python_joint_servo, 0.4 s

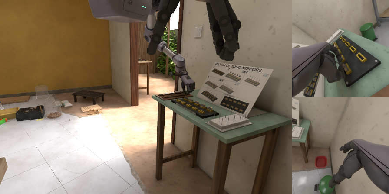R joints -24 96 92 -51 38 142, 454 -448 375, -8 16 -98, 93 37 -1, 96, tips 15 -12 123, 26 105 124, 5 106 125, -16 106 122, -40 102 103. L joints -41 47 103 90 -26 -71, 236 401 39, 13 -5 -99, -74 66 -13, 3, tips 15 -33 109, 22 -59 109, 5 -43 73, -11 -41 64, -27 -38 58. Torso joints 630. Base. Camera 540 -743 384, -46 83 -30, 87 49 1
right.servo_j([-0.427, 1.679, 1.605, -0.894, 0.655, 2.478])
right.gripper.move(0.096)
right.move_thumb(0.015, -0.012, 0.123)
right.move_index(0.026, 0.105, 0.124)
right.move_middle(0.005, 0.106, 0.125)
right.move_ring(-0.016, 0.106, 0.122)
right.move_little(-0.040, 0.102, 0.103)
left.servo_j([-0.710, 0.819, 1.792, 1.565, -0.445, -1.234])
left.gripper.move(0.003)
left.move_thumb(0.015, -0.033, 0.109)
left.move_index(0.022, -0.059, 0.109)
left.move_middle(0.005, -0.043, 0.073)
left.move_ring(-0.011, -0.041, 0.064)
left.move_little(-0.027, -0.038, 0.058)
torso.move(0.630)
base.move(0.000, 0.000, 0.000)

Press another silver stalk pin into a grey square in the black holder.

right.servo_j([-0.425, 1.678, 1.603, -0.895, 0.657, 2.478])
left.servo_j([-0.647, 0.796, 1.933, 1.204, -0.546, -0.841])
left.move_thumb(0.016, -0.033, 0.109)
left.move_index(0.023, -0.059, 0.110)
left.move_middle(0.005, -0.043, 0.074)
left.move_ring(-0.012, -0.040, 0.066)
left.move_little(-0.027, -0.038, 0.060)
